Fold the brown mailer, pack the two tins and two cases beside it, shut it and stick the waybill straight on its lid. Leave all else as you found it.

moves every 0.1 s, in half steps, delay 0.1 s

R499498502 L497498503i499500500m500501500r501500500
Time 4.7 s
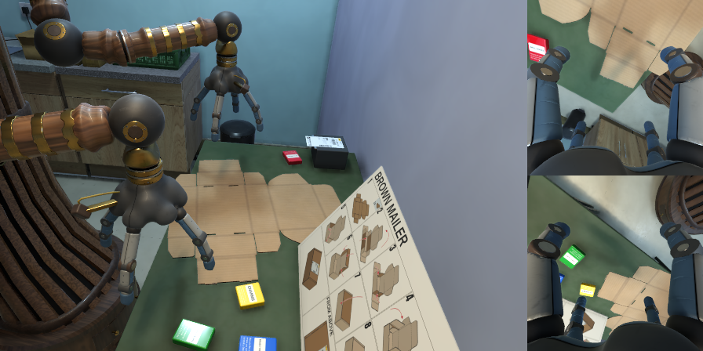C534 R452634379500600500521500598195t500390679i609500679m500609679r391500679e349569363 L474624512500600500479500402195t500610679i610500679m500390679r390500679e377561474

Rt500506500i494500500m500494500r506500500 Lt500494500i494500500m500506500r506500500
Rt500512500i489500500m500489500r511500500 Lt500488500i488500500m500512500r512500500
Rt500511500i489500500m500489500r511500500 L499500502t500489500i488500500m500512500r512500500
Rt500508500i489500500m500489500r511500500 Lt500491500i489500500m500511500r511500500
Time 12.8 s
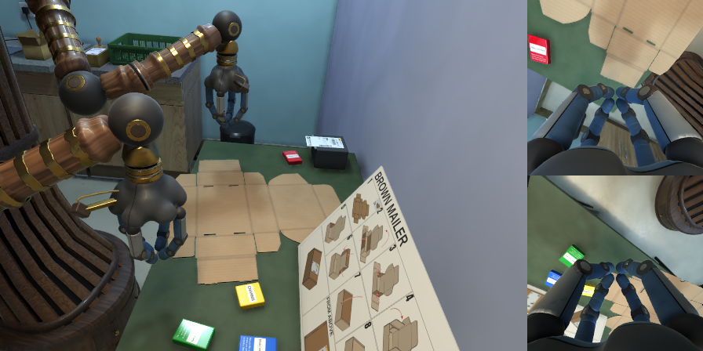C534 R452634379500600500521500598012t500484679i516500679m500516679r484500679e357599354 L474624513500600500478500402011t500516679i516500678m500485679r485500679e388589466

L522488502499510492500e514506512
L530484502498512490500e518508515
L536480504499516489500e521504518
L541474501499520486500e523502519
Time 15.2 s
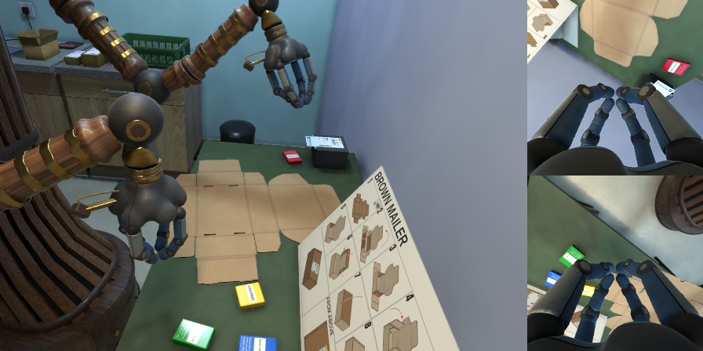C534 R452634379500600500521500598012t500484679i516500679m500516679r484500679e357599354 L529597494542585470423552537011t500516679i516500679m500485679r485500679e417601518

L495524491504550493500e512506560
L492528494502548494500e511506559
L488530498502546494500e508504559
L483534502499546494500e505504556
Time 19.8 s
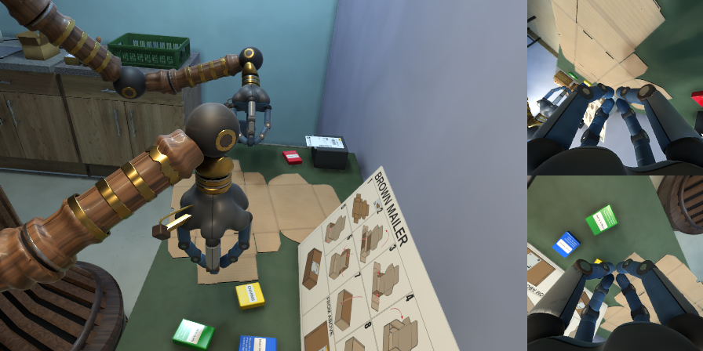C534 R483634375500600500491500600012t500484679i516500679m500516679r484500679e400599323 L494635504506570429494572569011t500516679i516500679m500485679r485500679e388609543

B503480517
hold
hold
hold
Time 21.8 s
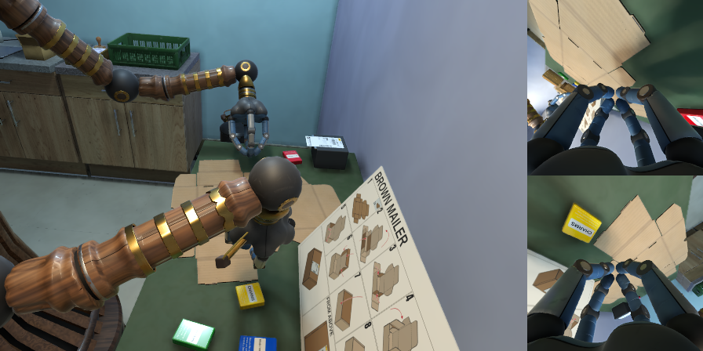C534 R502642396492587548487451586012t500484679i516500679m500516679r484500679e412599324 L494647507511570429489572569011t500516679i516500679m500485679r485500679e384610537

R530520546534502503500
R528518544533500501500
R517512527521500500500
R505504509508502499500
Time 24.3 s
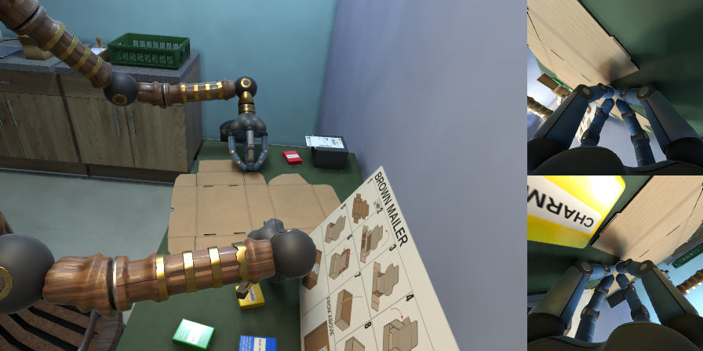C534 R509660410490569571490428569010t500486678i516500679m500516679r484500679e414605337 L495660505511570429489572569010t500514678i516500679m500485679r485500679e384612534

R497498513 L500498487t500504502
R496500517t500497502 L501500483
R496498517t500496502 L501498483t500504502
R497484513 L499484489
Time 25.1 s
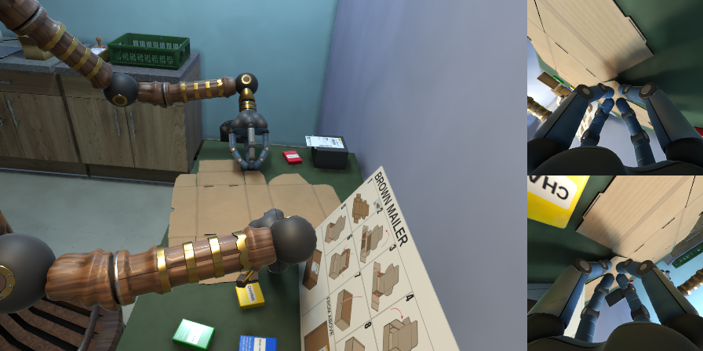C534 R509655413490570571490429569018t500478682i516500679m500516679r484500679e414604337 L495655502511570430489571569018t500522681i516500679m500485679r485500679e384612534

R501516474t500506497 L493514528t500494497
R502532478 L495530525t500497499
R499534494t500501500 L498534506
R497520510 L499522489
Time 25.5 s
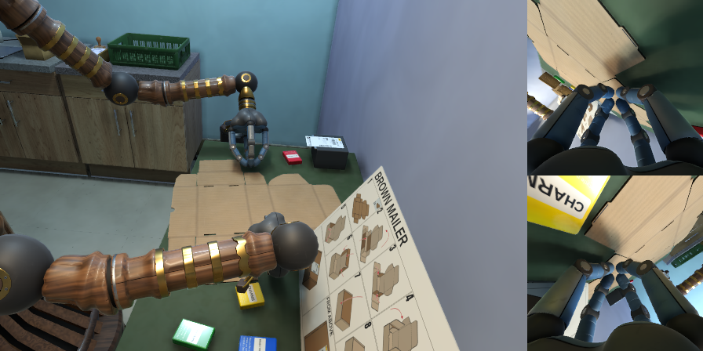C534 R509657410490569571490428569012t500484679i516500679m500516679r484500679e414604337 L495657505511570429489572569011t500516679i516500679m500485679r485500679e384611535

R496502517 L500502482
R494486516 L500486484t500502500
R494474513 L499474486t500501500
R494458523e511488499 L501458474
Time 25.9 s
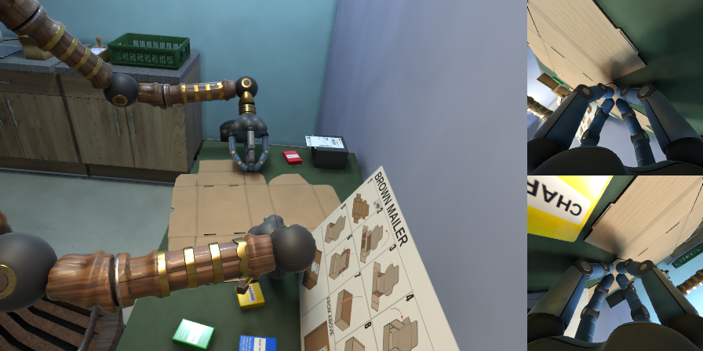C534 R509659412490570571490428569013t500483679i516500679m500516679r484500679e414605338 L495659502511570429489572569013t500517679i516500679m500485679r485500679e384612533

R491448539 L504448461
R488452558t500507497 L506452440t500493497
R486470577t500508497 L507470423t500492497e516498484
R485494584 L510494417
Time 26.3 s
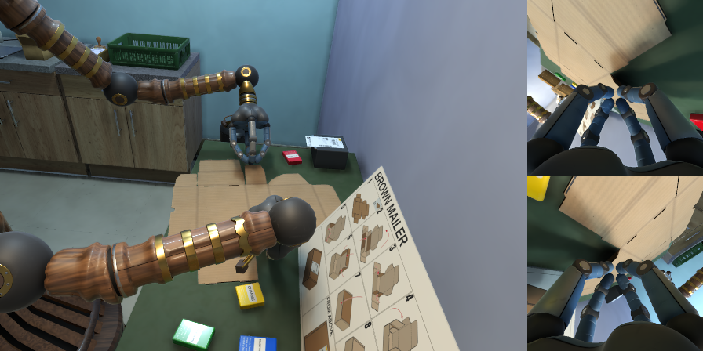C534 R508648417491571570489429570009t500487677i516500679m500516679r484500679e415603337 L496648497511571430489571570009t500513677i516500679m500485679r485500679e385611533

R486508579t500493504 L509508421t500507505
R486522577t500489506 L509522424t500510507
R488532568t500486507i500496500r500497500 L508532431t500514508i500504501r499504501
R489544554t500484509r500496500 L504544446t500517510i500505501
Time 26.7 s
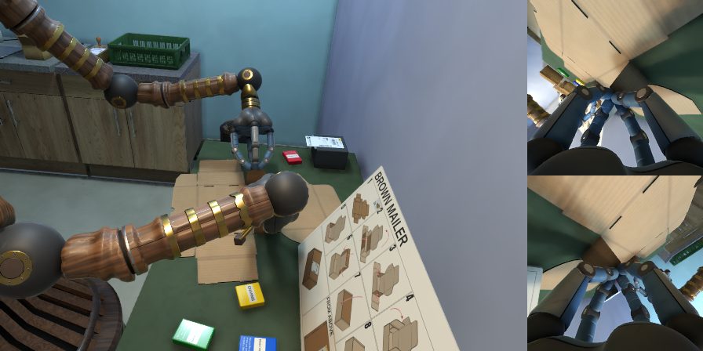C534 R506646434490570571489428569001t500495673i516503679m500516679r484503679e417605344 L499646481511570429490572569000t500504672i516497678m500485679r485497678e388612528

R491550539i500494500r500495500 L502550460t500510505r500505501
R491546526i500497500e503502518 L501546474t500506502r500502500
R493536515i500501500r500501500 L498536483t500502500i500499499r501500499
R496520505t500497501 L496522492r500499499
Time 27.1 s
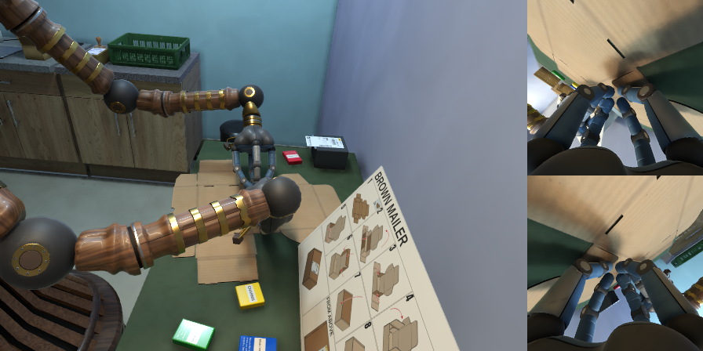C534 R504657443489569571490428569011t500485679i516498679m500516679r484499679e416607350 L500657471511569429490572569011t500515679i516502679m500485679r484501679e388613523

R496508502r500501500 L495508496
R500470484t500491504 L494470516r500499500
R502434460 L489434541t500509504
R501426428t500495502 L479428569t500505502
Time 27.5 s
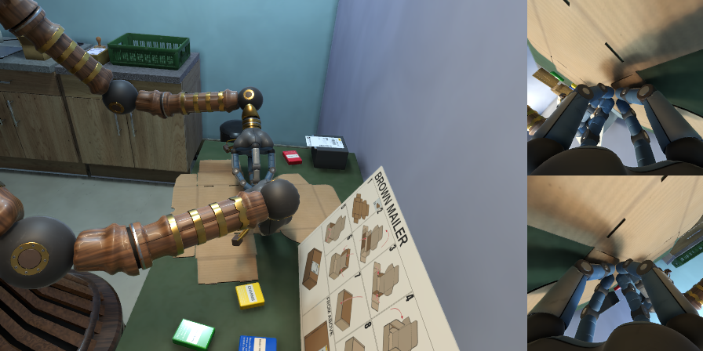C534 R504656442489570571490428569013t500483679i516500679m500516679r484500679e416607349 L500656472511570429489572569013t500517680i516500678m500485679r484500679e387614523

R492448410t500501500 L466450584t500499500
R477480403t500504498e474504453 L451480587t500495498
R459506406t500505498e459516455 L436504580
R434518426e436536467 L417516553
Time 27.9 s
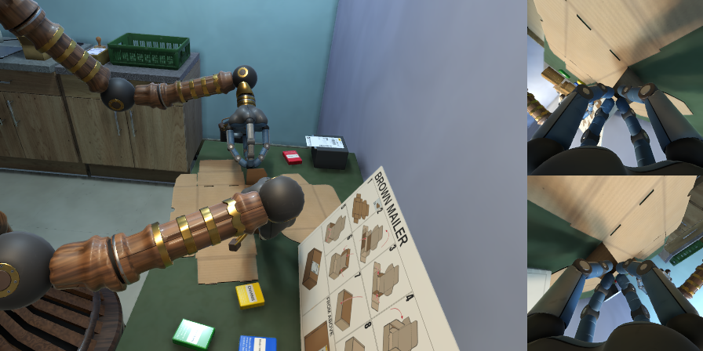C534 R503645424490570571490428569015t500481680i516500679m500516679r484500679e412607339 L493646489512570429489572569015t500519680i516500678m500485679r484500679e382615529

R410518448e419550482 L399518525
R397518461e410554492 L389520511
R395520464 L390518507
R395520464 L390520504
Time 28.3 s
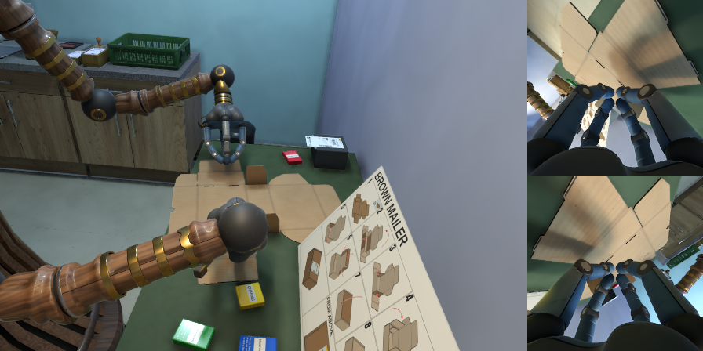C534 R483650410491569571490428569012t500484679i516500679m500516679r484500679e387621334 L470650497512570429489572569012t500516679i516500678m500485679r484500679e360628523

R399520465 L392522504
R409524471 L405524504
R426528480 L424526504
R456532490e465516523 L456532500
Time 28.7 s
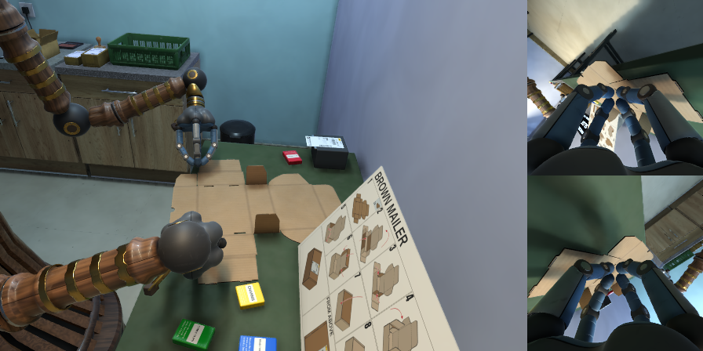C534 R463655403491569572490428568012t500484679i516500679m500516679r484500679e366632344 L448655498512569429489572569012t500516679i516500678m500485679r484500679e345635511

R483532502 L484532497
R496522502 L497522497
hold
hold
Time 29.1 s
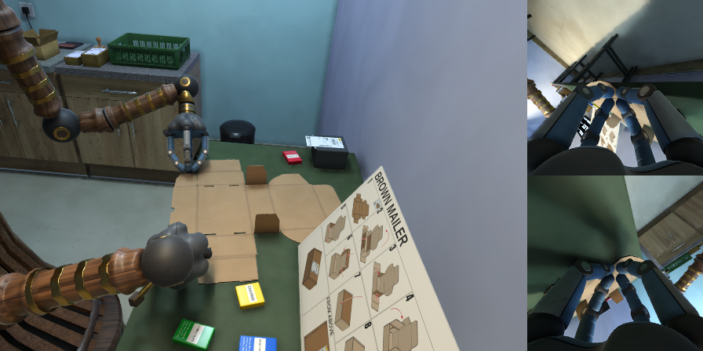C534 R459660402490569571490428568010t500486678i516500679m500516679r484500679e364633345 L445660497511569429489572569011t500515678i516500678m500485679r484500679e343635509

hold
R496500507t500497501 L499500494
R496500515 L502500488t500502501
R496500517 L503500484500502500500
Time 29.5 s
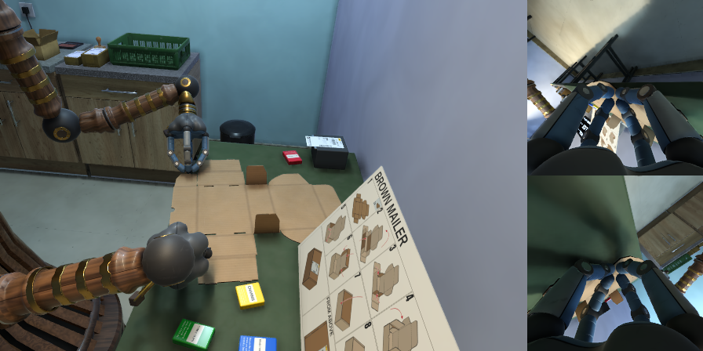C534 R459660404490570571490428569010t500486678i516500679m500516679r484500679e364633346 L445660496511570429489572569010t500514678i516500678m500485679r484500679e343635509

R496496515500502500500t500496502 L502496486
R495484512 L502484488t500503502
R495472512 L501472490
R497464513 L499464489
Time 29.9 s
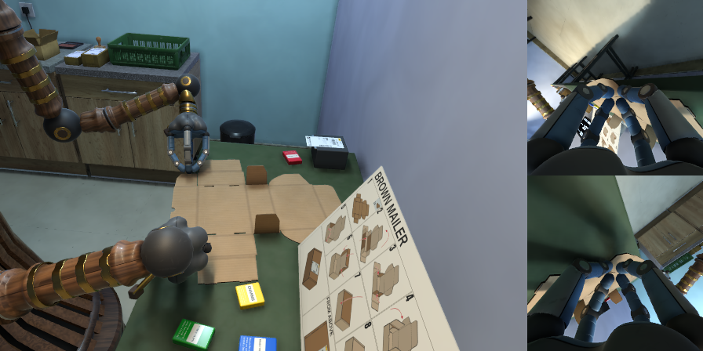C534 R459658405490570571490429569017t500479681i516500679m500516679r484500679e364633347 L446658495510570429490571569016t500520681i516500678m500485679r484500679e344635509

R497466510t500505498 L498466490t500496498
R498490490t500506498 L496490507t500494497
R502516473t500507497 L494516526t500494497
R502532478t500503499 L495532522t500498499
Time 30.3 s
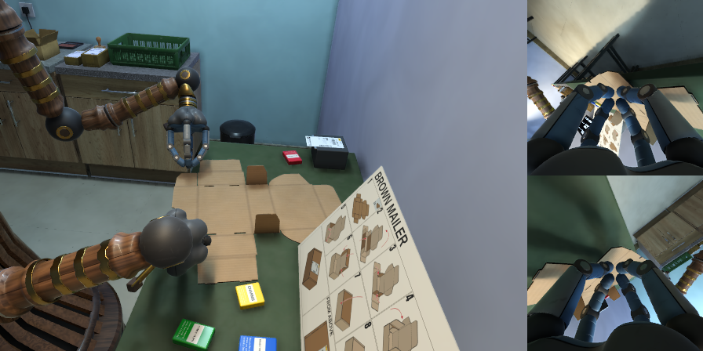C534 R459655403490570571490428569012t500484679i516500679m500516679r484500679e365632345 L445655497510570429490572569011t500516679i516500678m500485679r484500679e345635511

R498534496t500501500 L498534506
R495520509t500499500 L499522492
R496502515 L500504484
R497488516 L500488482
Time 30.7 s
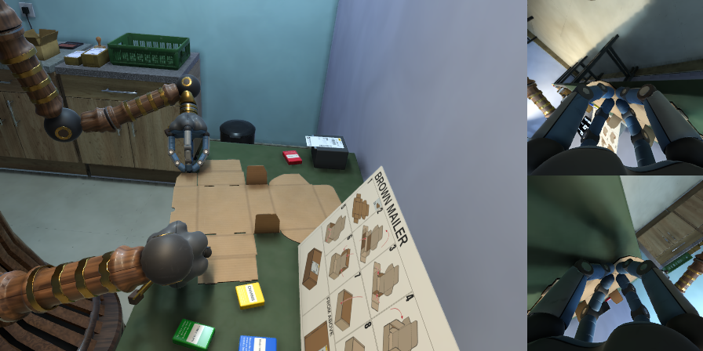C534 R459660404490569571490428569011t500485679i516500679m500516679r484500679e364633347 L445660496510569429490572569011t500515679i516500678m500485679r484500679e344635510

R496476515e510494488 L500474484
R495460525 L502458476
R492448540t500504498 L502450460e508498509
R490452559t500507497 L505456441t500496498
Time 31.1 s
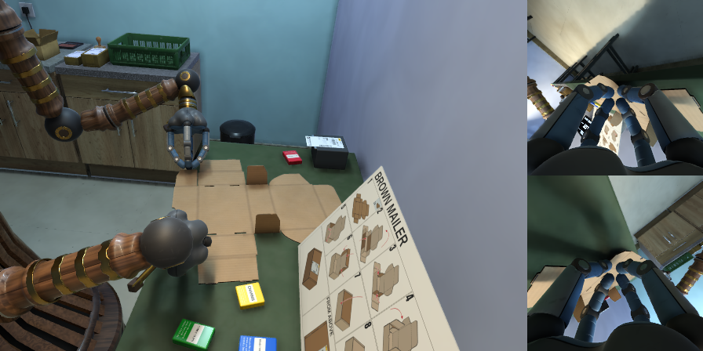C534 R459651407491571570491430570018t500478681i516500679m500516679r484500679e366632345 L446651492511571430489571570013t500517679i516500678m500485679r484500679e345635511

R486468577t500509497 L506470427t500497499
R486490585 L509488421t500504503
R487506581t500493505 L507506423t500507505i500502501
R487520575t500489507i500496501 L507518425t500510506i500505501r500505500
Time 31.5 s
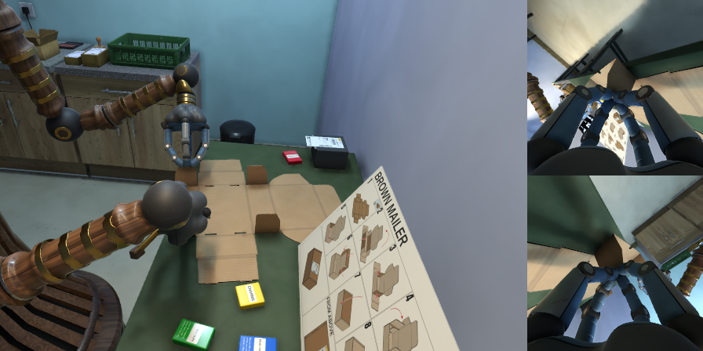C534 R457645420490570571490429569001t500496673i516504678m500516679r484504678e368632346 L448646480511570430490571569006t500511676i516495678m500485679r484495678e346635509

R488530568t500486509i500495501r500495501 L508528431r500506501
R491542555t500483509i500494500r500494500 L505540444
R492548540500500500500t500490504i500494500r500494500 L503548459i500507500r500507500
R494546526t500494502i500498500r500498500e487504515 L500546472i500502500r500502500
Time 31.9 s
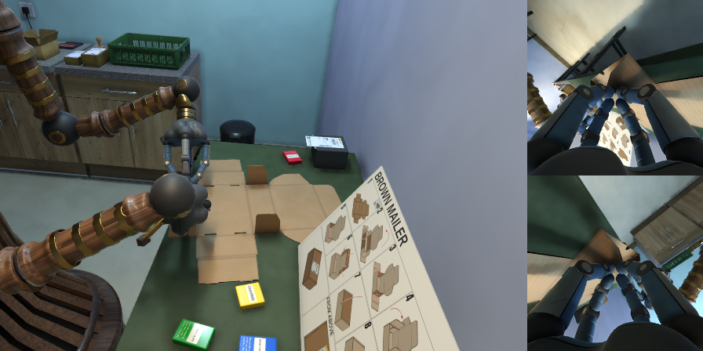C534 R455653434490570571490428569014t500482680i516499679m500516679r484499679e367634353 L450653466510570429490572569013t500517679i516500679m500484679r484500679e345636505

R493538515i500501500r500501500e489502509 L497538485i500499500
R495522506t500497501i500502500r500502500e495500506 L498520493r500498500
R496506505 L498504499
R499468486t500490505 L497466516t500508505
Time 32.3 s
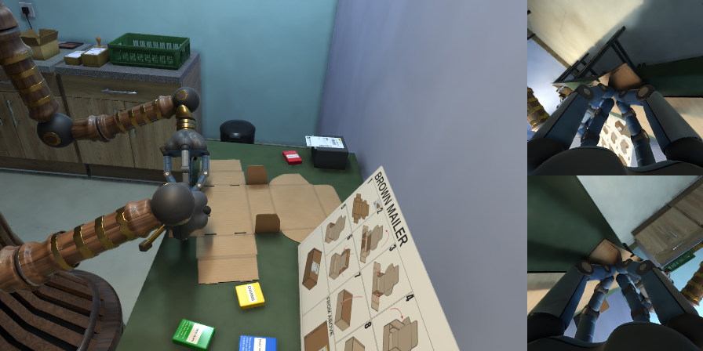C534 R454658436490570571490428569008t500488676i516499679m500516679r484499679e365634356 L450658464510570429490572569007t500511676i516500679m500484679r484500679e343636502

R504432461t500486506i503500500m500503500r497500500 L494430542t500512505i502500500m500497500r498500500
R512428432t500485502i509500500m500508500r492500500 L494428570t500514502i508500500m500492500r492500500
R519450412t500487499i514500500m500513500r486500500 L496448586t500514499i513500500m500487500r487500500
R530478402t500495497e530478439 L514472590t500508498i512500500m500488500r488500500
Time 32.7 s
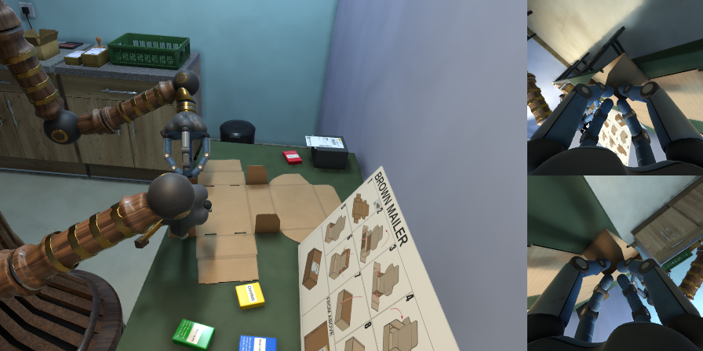C534 R456647425490570571490428569029t500471682i521500679m500520679r480500679e368633350 L449647475511570429490572569026t500526681i520500679m500480679r480500679e345635506

R542500402502496501500t500501497i507500500 L535490576502502501500t500502498
R554514407502490501500t500503499 L563492527507500501500e558470562
R563518415502486501500r499500500 L581486471510500501500m500499500
R568520416503486500500m500501500 L572496435510500501500
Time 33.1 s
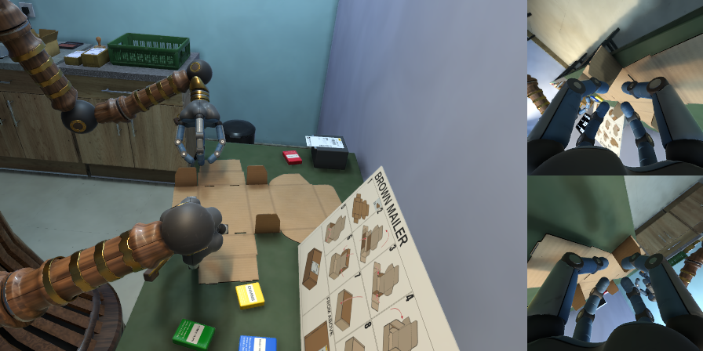C534 R467647405486569571487428568039t500470679i530500679m500529679r470500679e376627337 L460644485510572431490570571040t500530679i530500679m500470679r470500679e354631518

R568520419501486498500 L555510416508500499500
R558522431501486498500 L534528406507498498500
R545524446500490500500 L519538409506498499500
R522530474498496499500 L507542438
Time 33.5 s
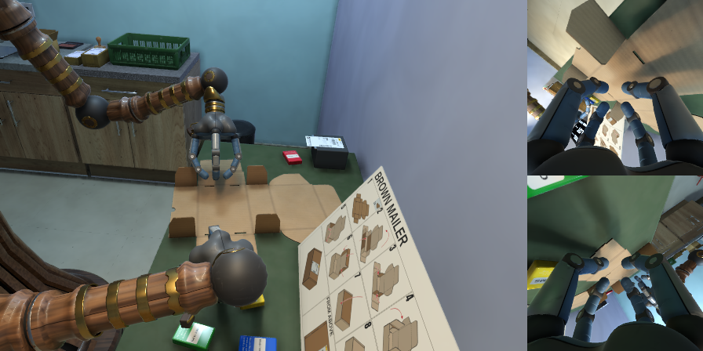C534 R481652388478567571480426564040t500470679i530500679m500530679r470500679e392615326 L471648468508576436489565575040t500530679i530500679m500470679r470500679e365627519

R504530498 L502540470
R496518507498500499500 L498538490
R496504505 L497534497
Rt500498500 L498522499
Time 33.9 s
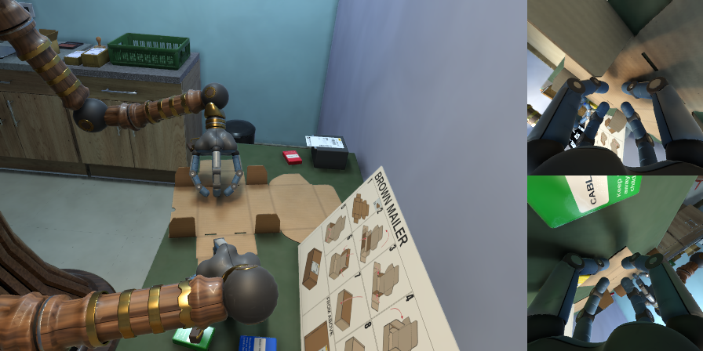C534 R483657387477567570479426564038t500472679i530500679m500530679r470500679e395613326 L472657461509576436489564576040t500530679i530500679m500470679r470500679e365628516

hold
Lt500505503
Rt500497501 Lt500506503
R499500504 Lt500507504
R498500509 Lt500508504
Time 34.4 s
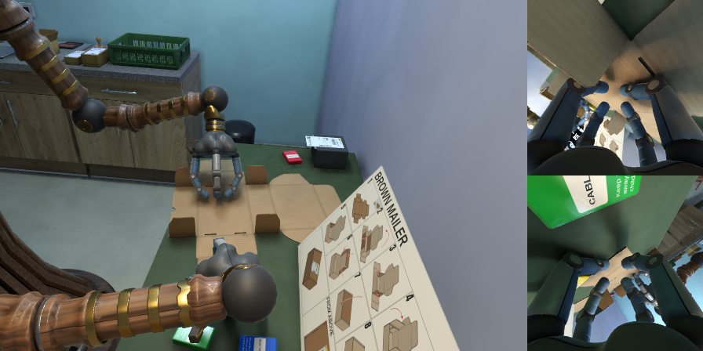C534 R483658387477568570479426564038t500472678i530500679m500530679r470500679e395613326 L472658462509577437489564576035t500525677i530500679m500470679r470500679e365628515

R498500514t500496502 Lt500509504
R497500519 Lt500510504
R499496520e506496499 Lt500511505
R498484514t500496502
